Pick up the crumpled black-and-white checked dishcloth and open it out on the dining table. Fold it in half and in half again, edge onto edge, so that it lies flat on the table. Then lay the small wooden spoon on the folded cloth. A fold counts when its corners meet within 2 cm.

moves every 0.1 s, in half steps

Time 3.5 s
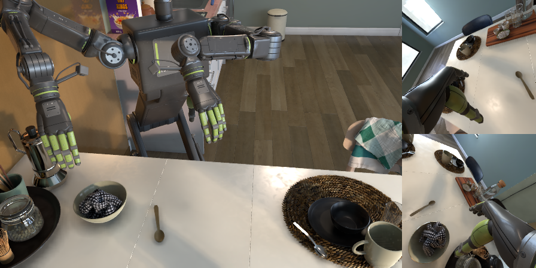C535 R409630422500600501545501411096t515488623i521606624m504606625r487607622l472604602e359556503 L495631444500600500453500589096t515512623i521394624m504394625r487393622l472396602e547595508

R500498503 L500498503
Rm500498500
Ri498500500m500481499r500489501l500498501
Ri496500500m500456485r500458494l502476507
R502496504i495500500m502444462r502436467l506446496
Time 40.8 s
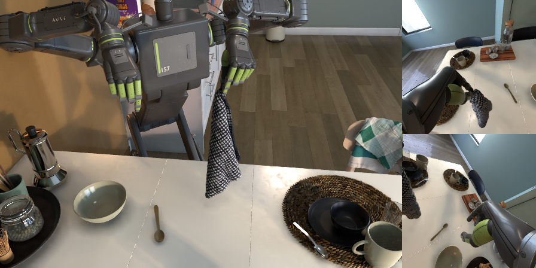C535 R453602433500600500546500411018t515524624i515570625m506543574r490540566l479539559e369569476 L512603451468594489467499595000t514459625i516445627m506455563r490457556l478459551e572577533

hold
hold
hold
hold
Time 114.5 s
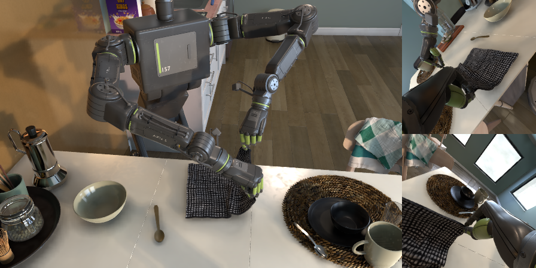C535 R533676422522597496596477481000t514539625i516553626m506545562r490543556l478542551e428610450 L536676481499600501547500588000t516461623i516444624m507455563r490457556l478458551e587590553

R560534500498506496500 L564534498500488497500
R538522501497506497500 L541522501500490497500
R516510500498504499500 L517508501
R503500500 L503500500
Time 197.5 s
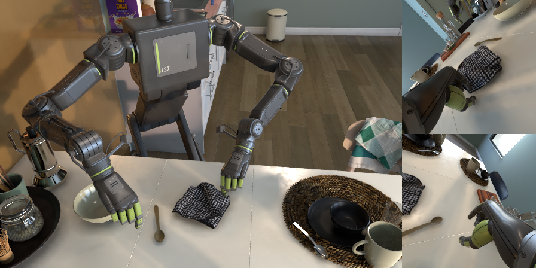C535 R447669398500600500573500432033t515514625i515579626m506543574r490540566l478539560e373628466 L515699451490598482547520586008t515470624i515437625m507456574r490460566l479461560e575633537

L497502497t500497500i500504500
L497502497t500497500i500504500
L500502497t500497500i500504500
L500502497t500497500i501504500
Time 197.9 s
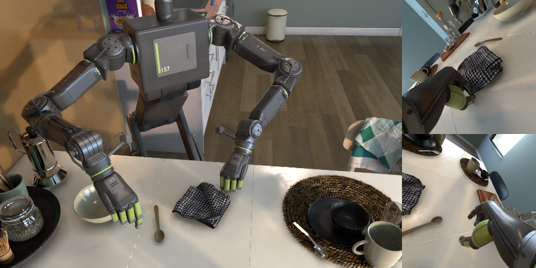C535 R447669398500600500573500432033t515514625i515579626m506543574r490540566l478539560e373627466 L514699450490598482547521586002t515466624i516441625m506456575r490460566l479461560e575633536

L497502497t500497500i501504500
L497500497i501504500
L498500499t500497500i500504500
Lt500502500i500504500
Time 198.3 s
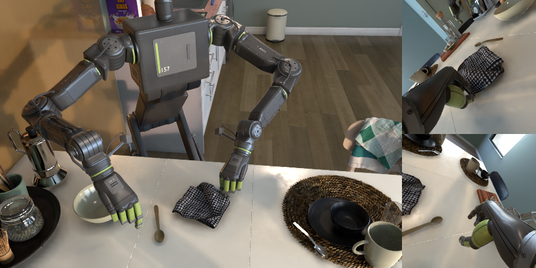C535 R447669398500600500573500432033t515514625i515579626m506543574r490540566l478539560e373627466 L514699449490598482546521586000t515463624i517446626m506456575r490460566l479461560e574633535

Li500505500
Li501505499
Li501505499
L500494503t500493498i501507497m500501499
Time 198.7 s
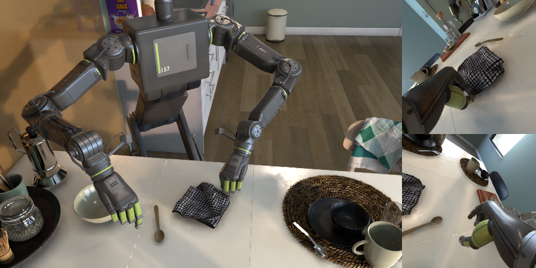C535 R447669398500600500573500432033t515514625i515579626m506543574r490540566l478539560e373627466 L514699449490598482547521586000t515464624i517451625m506456575r490460566l479461560e574633535

L500488503t502478492i504520490m500501497r500500498l500500498e502486494
L502482501498502499500t504466484i506531481r500500497l501500497e504478493
L500478500t505465482i507532479m500500497e503474490
L499478502i507532479m500500497r500500497l501499497e504476493
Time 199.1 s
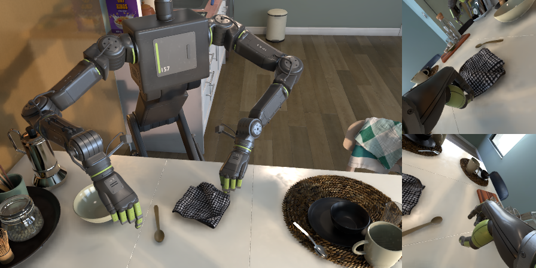C535 R447669398500600500573500432033t515514625i515579626m506543574r490540566l478539560e373627466 L514696448490598482547521586000t512460623i518454624m507457572r490460563l479461557e575629534

L499478502m500500497r500500497e504482495
L502482501m500500497l500500498
Lt510472486i505524484m500500497r500500497l500500498
Li503513490m500500497l500500498
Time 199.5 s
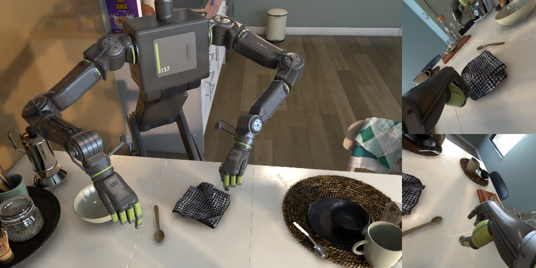C535 R447670398500600500573500432033t515514625i515579626m506543574r490540566l478539560e373627466 L514693448490598482547521586000t510447617i520469616m506456568r491460560l479461555e575627534

Lt508485493i502510493m500500497r500499497l500499498
Lt507492497i501503498m500500497r500499497l500499498
L497496503500504500500t506496498i501500500m500500499r500500499l500500499
L499490504501510498500t505510503i499485506m500500502r500501502l500500502e500464484
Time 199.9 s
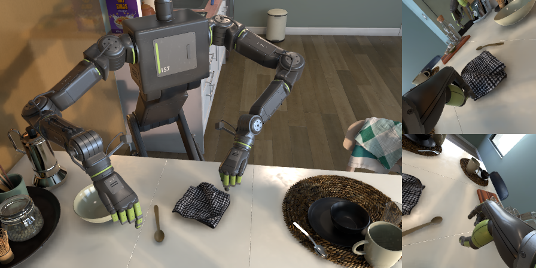C535 R447669398500600500573500432033t515514625i515579626m506543574r490540566l478539560e373627466 L513693448490598482549520585000t509447617i520466618m506456566r491459557l479460552e575626533

L502488507504514498500t503524506i498471508m500503505r499501504l500501506e499446479
L502490507503514500500t502528506i497467507m500501507r499500508l500501505e497450479
L502494504501510498500t503525506i499472506m500500506r499499505e492454478
L485498506500512500500t503514503i498483502r500499504l500500502e476436460
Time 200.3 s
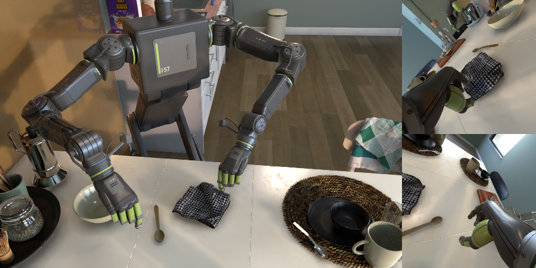C535 R447670398500600500573500432033t515514625i515579626m506543574r490540566l478539560e373628466 L513692449490598485557519580013t511474624i518435625m506457573r490460564l478461558e575616529

Re503504500 L472502508502514501500t503504501i499494500r500500502e449400436
L496498507504512498500l501500502e422370428
L527488499501508496500i499500500e427386447
L528490500499510494500e458442475
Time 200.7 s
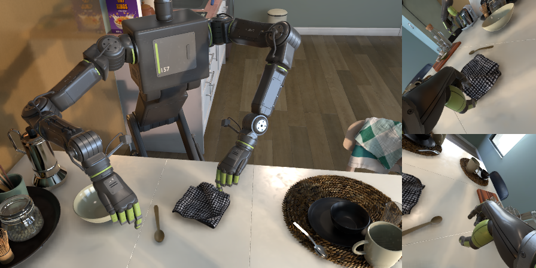C535 R446670398500600500573500432033t515514625i515579626m506543574r490540566l478539560e373628466 L514690449490598486564517575018t514476624i516430626m506456574r490460566l479461560e563594517

L512496505501516496500t501499500e481482489
L504502508503518497500e489502491
L502500504501522496500e488502490
L499504504502530494500i499501500e485508487
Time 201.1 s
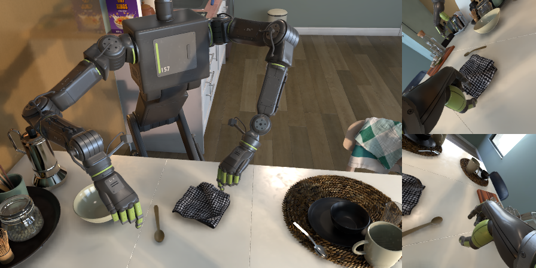C535 R447669398500600500573500432033t515514625i515579626m506543574r490540566l478539560e374628466 L515691449491599488575515564017t515475624i516431626m506456574r490460566l479461560e560592516

L500504503504532493500
L503504505502528494500e486510488
L502500504501524496500
L503502505501520496500
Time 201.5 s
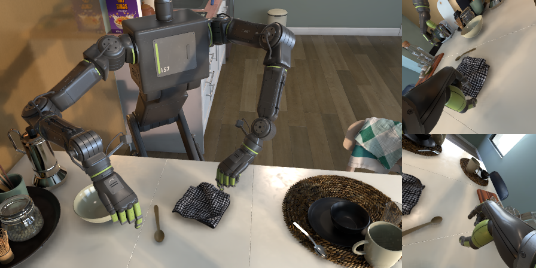C535 R447669398500600500573500432033t515514625i515579626m506543574r490540566l478539560e373628466 L515692450493599492587510548016t515475624i515431626m506456574r490460566l479461560e557593513

L500500503500514497500e491508492
L502498501500506500500
L500498503
hold
hold
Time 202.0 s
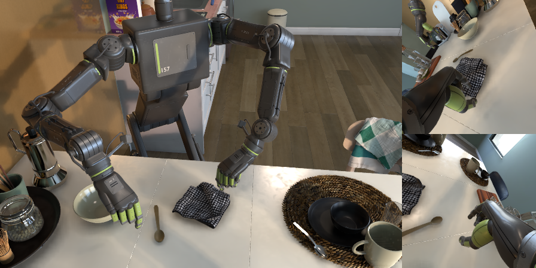C535 R447669398500600500573500432033t515514625i515579626m506543574r490540566l478539560e374628466 L515692450493599493589510544016t515475624i515431626m506456574r490460566l479461560e556594513

hold
L500502503
L502512501
L502522501
L500526503
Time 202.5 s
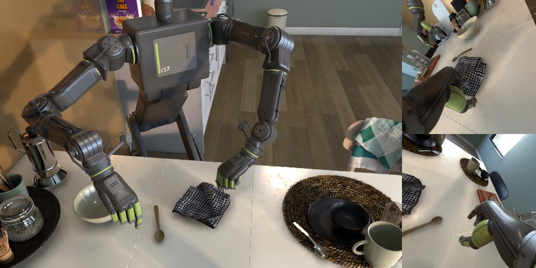C535 R447669398500600500573500432033t515514625i515579626m506543574r490540566l478539560e374628466 L515695450493599493589510544016t515475624i515431626m506456574r490460566l479461560e556596512

L500522503
L502514501
L500508503
L500504503i500501499
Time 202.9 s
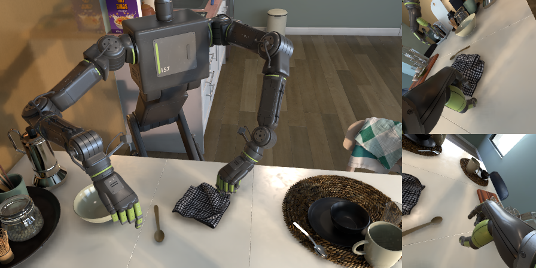C535 R447669398500600500573500432033t515514625i515579626m506543574r490540566l478539560e374628466 L515699450493599493589510544017t515475624i515431626m506456574r490460566l479461560e556600512

L500504503
hold
Lt501499500
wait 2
L500504503500500500500t501495500i500503500
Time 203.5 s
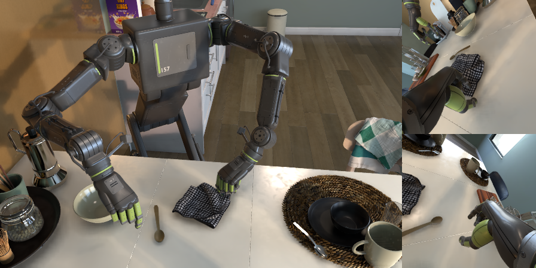C535 R447670398500600500573500432033t515514625i515579626m506543574r490540566l478539560e374628466 L515699450493600493589509544016t515475624i515432625m506456574r490460566l479461560e555600511

L499504502501500498500t500495500
L497506503503500497500
L495506503t500496500i500503500
Lt500496500i500503500
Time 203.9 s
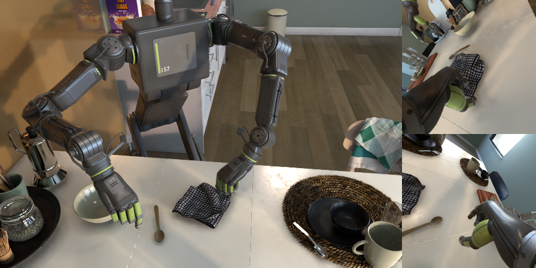C535 R447669398500600500573500432033t515514625i515579626m506543574r490540566l478539560e374628466 L515699449495600494590507544011t515472624i515435625m506456574r490460566l479461560e554599511

Lt500496500i500503500
Lt500495500i500503500
Lt500495500i500503500
Lt500495500i500503501
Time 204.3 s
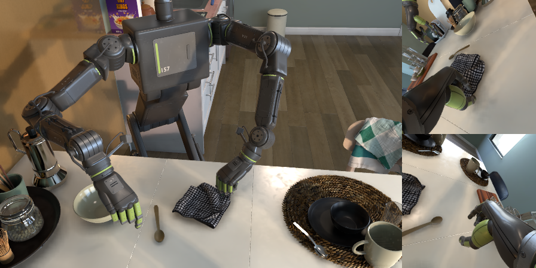C535 R447669398500600500573500432033t515514625i515579626m506543574r490540566l478539560e374628466 L514699449495600494590507544005t515468625i515438625m506456574r490460566l479461560e554599511

Lt500495500i500504501
Lt501495500i501505500
Lt500495500i501507500
Lt500495500i501507500
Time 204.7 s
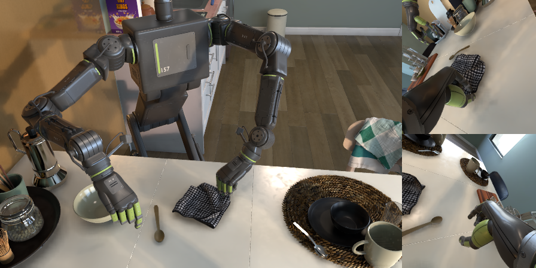C535 R447669398500600500573500432033t515514625i515579626m506543574r490540566l478539560e374628466 L514699449495600494590508544000t515463625i516442626m506456574r490460566l479461560e554599511

Lt500494500i500503500
L503506505t500492500i500501499
Lt500491499i500500499
L502498501500500500500t501488496i502513496
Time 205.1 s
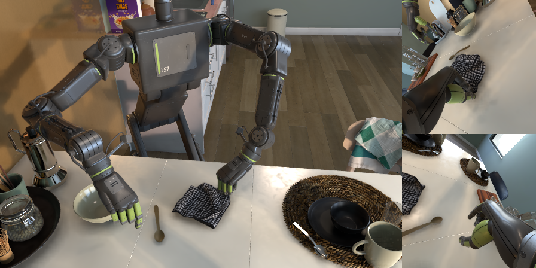C535 R447669398500600500573500432033t515514625i515579626m506543574r490540566l478539560e374628466 L514699449495600494590508544000t515461626i516444627m506456574r490460566l479461560e554599511

L502494501500498500500t503472488i506529487m500500497r500500497l500500498
L502488504500496500500t505460479i509541477
L503478505499494502500t505456477i509542474m500500497r500500497l501500497
L503472505497492503500m500500497r500500497l501499497
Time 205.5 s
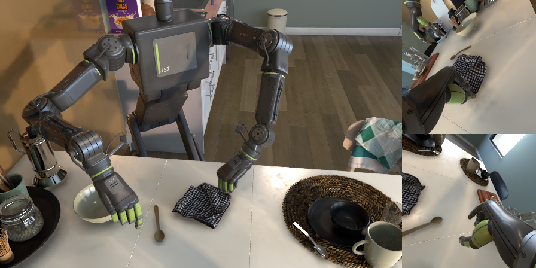C535 R447670398500600500573500432033t515514625i515579626m506543574r490540566l478539560e374628466 L514696450494600493588508546000t515461626i516447626m506456571r490460563l479461557e555597512

L502476504m500500497r500500497
Lm500500497r500500497l500500498
Lm500500497r500500497l500500498
Lm500500497l500500498
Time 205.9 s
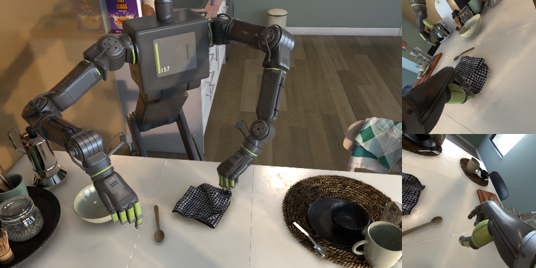C535 R447669398500600500573500432033t515514625i515579626m506543574r490540566l478539560e374628466 L514694450494599492587509548000t515460626i516446626m506456568r490460560l479460554e556595513

Lm500500497r500499497l500499498
L496490499500498500500m500500497l500499498
L485476496l500499498
L475464492499498502500m500499498r500499499
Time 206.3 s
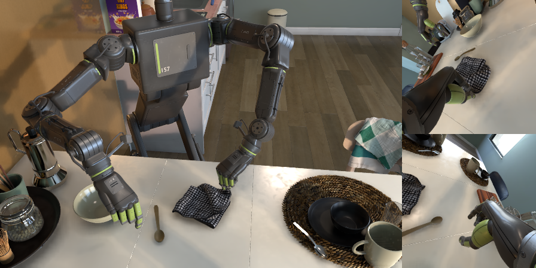C535 R447669398500600500573500432033t515514625i515579626m506543574r490540566l478539560e374628466 L513692449494600492587509549000t515460626i516446626m506456564r490459557l478459552e555593512

L466456490499496502500l500499499
L461458488500494503500r500499499
L456462484500496503500r500499499
L453468482500496503500
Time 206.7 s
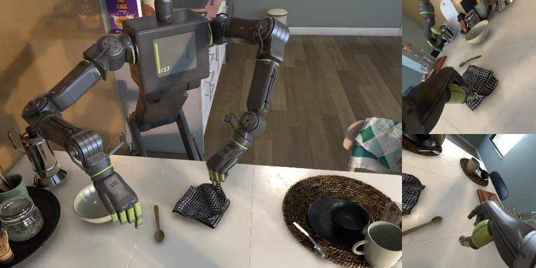C535 R447669398500600500573500432033t515514625i515579626m506543574r490540566l478539560e374628466 L505683446492599492585511552000t515460626i516446626m506455563r490458556l478458551e550587511

L450472482499494504500r499498499
L447482482499494504500
L447490479500494503500e466510482
L445500478500494503500e467522480
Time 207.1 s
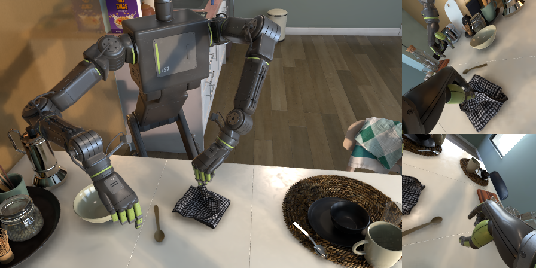C535 R447669398500600500573500432033t515514625i515579626m506543574r490540566l478539560e374628466 L493680441490599492582513555000t515460626i516446626m506455563r490457556l478458551e543586508

L445508478500494503500e471532481
L449518481500494503500e467536480
L451524480
L460526485499496502500
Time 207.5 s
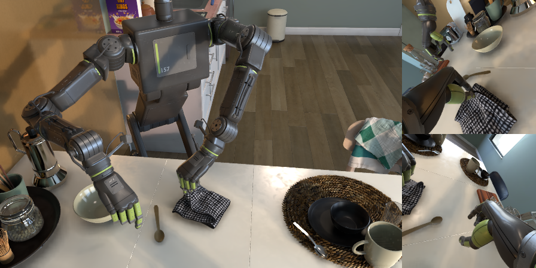C535 R447669398500600500573500432033t515514625i515579626m506543574r490540566l478539560e374628466 L482683436489599492580514558000t515460626i516446626m506455563r490457556l478458551e536592504

L469522490499496502500
L481514495
L493504499
hold
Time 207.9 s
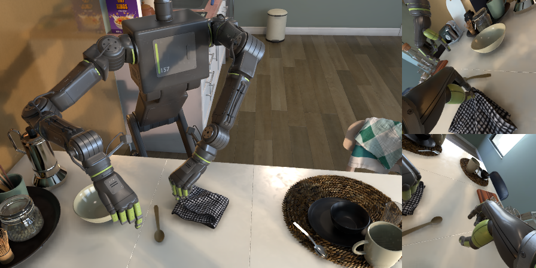C535 R447669398500600500573500432033t515514625i515579626m506543574r490540566l478539560e374628466 L477687434488599492579514560000t515460626i516446626m506455563r490457556l478458551e532596502

hold
L500498503
L494506498
L485514493
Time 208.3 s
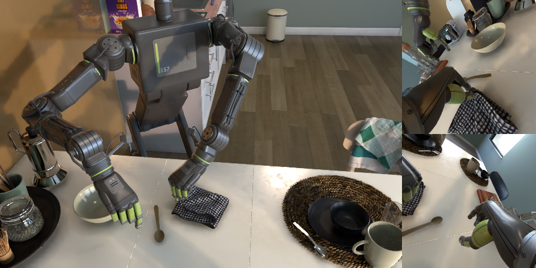C535 R447669398500600500573500432033t515514625i515579626m506543574r490540566l478539560e374628466 L476688433488599492579514560000t515460626i516446626m506455563r490457556l478458551e531597502

L482518493
L485518496
L490516497
L493514499
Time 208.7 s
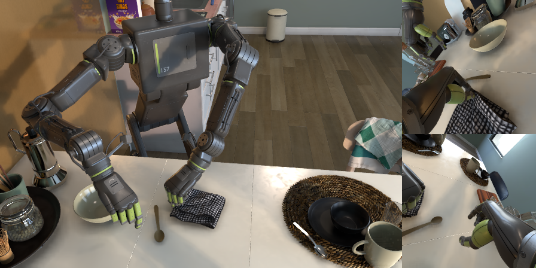C535 R447670398500600500573500432033t515514625i515579626m506543574r490540566l478539560e374628466 L473692431488599492579514560000t515460626i516446626m506455563r490457556l478458551e527602501

L497508500
hold
Li508537476
hold
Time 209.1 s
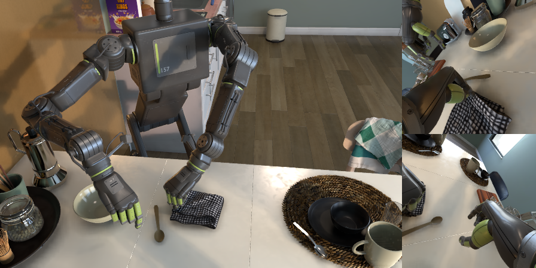C535 R447669398500600500573500432033t515514625i515579626m506543574r490540566l478539560e374628466 L473693431488599492579514560000t508447621i519464619m506454562r490457556l478458551e527603500

Lt511469483i506525482
Lt511473485i505521485
Lt511474485
L500496500i505521484
L497496495
L495496491
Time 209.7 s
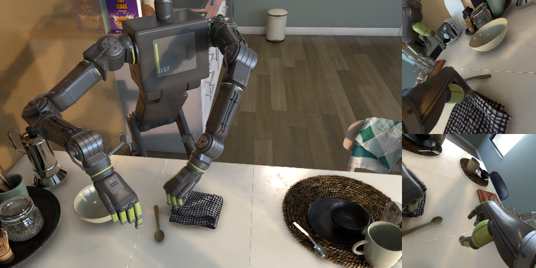C535 R447669398500600500573500432033t515514625i515579626m506543574r490540566l478539560e374628466 L473693430488599492579514560000t508446620i520465619m506454562r490457556l478458551e526603500

L495498491
L498498490
L498496490
L497496495
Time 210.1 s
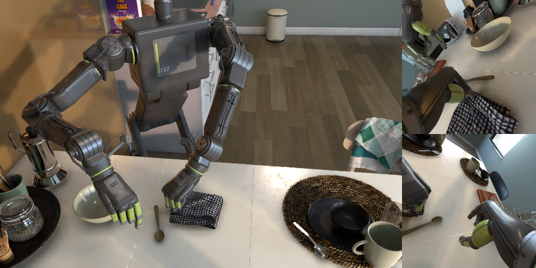C535 R447670398500600500573500432033t515514625i515579626m506543574r490540566l478539560e374628466 L472693427488599492579514560000t508446620i520465619m506454562r490457556l478458551e523605500

hold
hold
hold
hold
L502480501t511475486i504519486
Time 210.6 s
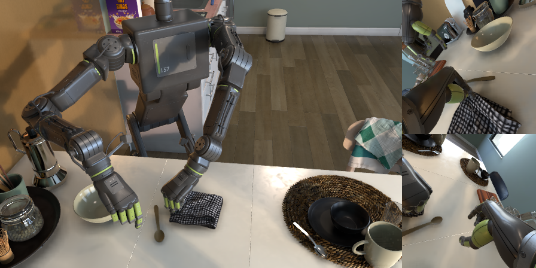C535 R447669398500600500573500432033t515514625i515579626m506543574r490540566l478539560e374628466 L471693427488599492579514560000t508446620i520465619m506454562r490457556l478458551e522605500

L503462500500498500500t510486493i502508494m500500502r500501502l500501501
L515452504500496500500t508511502i498485504m500503505r500502505l501501503
L530450514500494500500t506523504i496469507m500502507r501504507l501502507
L555452528500490500500t504528504i496473506m500502510r500502508l501501504
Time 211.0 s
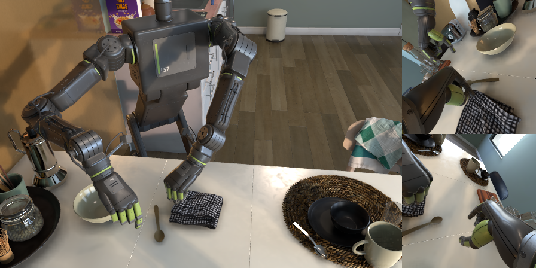C535 R447670398500600500573500432033t515514625i515579626m506543574r490540566l478539560e374628466 L476683428489599491577514563000t508452620i518456620m506456568r490460561l479460556e526596501

L578456541500486500500t505526505i496472507
L588458547500486500500t506517503i498484503m500500502l500500502
L590460549500484500500m500500502
L590468549500484500500i500497500r500500501
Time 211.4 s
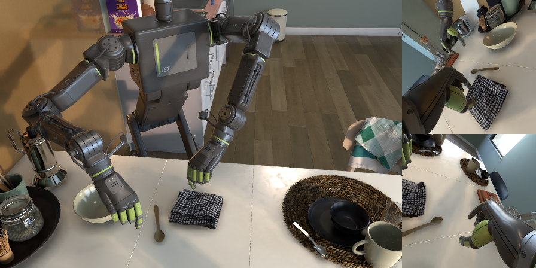C535 R447669398500600500573500432033t515514625i515579626m506543574r490540566l478539560e374628466 L494675438490599489569515571017t515476625i515432626m506456573r490460566l478460558e543583508

L591476550500484500500l500500501
L594484550501484498500e561468548
L595490551501484498500e556474549
L591492550500484500500l501501501e556482552
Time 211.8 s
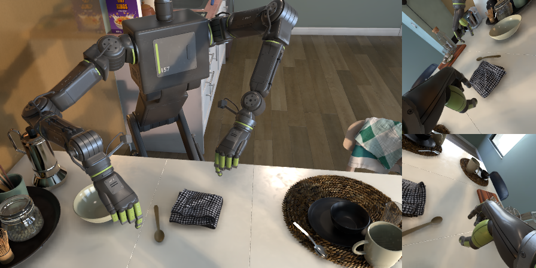C535 R447670398500600500573500432033t515514625i515579626m506543574r490540566l478539560e374628466 L515672449492599488559514579018t515476625i516431626m506456574r490460566l478460559e558577520

L585494545502486501500e554490550
L566496534500490500500e538492539
L542498525501494498500e522498524
L520498514501496498500e510496513
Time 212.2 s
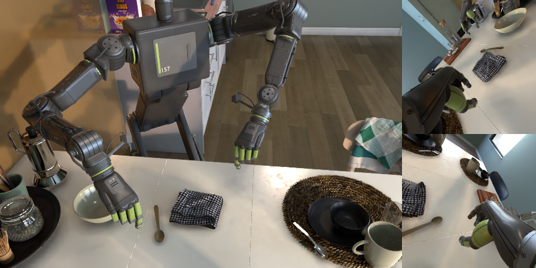C535 R447669398500600500573500432033t515514625i515579626m506543574r490540566l478539560e374628466 L527671455492599488554514583018t515476625i516431626m506456574r490460566l479461559e568576529

L506496505e500500500
L502498501e495498496
hold
hold
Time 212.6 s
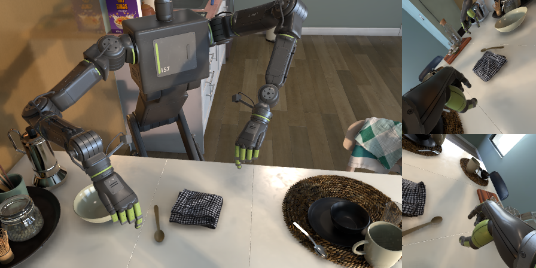C535 R447670398500600500573500432033t515514625i515579626m506543574r490540566l478539560e374628466 L527671455493599488553514583018t515476625i516431626m506456574r490460566l479461559e568575529

R508498515500506500500t500507500i500494500
R518502528500516500500t500513500i500488500
R528508544500526500500t500513500i500488500
R536510556502532501500t500503499i500496499
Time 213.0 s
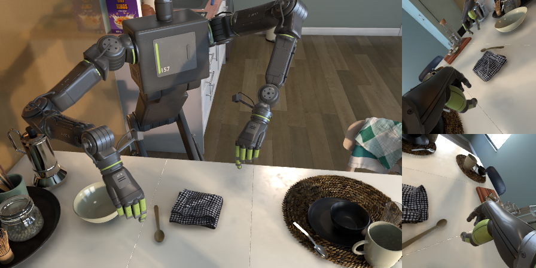C535 R451671405500600500563500423015t515526625i515568626m506543574r490540566l478539560e373629467 L527671455493599488553514583018t515476625i516431626m506456574r490460566l479461559e568575529

R540512565502536501500t501511497i501489497m500500499r500500498l501500498
R543512564503538500500t500504500i500495500m499500500r500501500l501500500
R544514566503538500500t501512497i501489498m500500499r500500499l501500499
R542516561503538500500t502522492i503480492m500500497r500500497l500500498
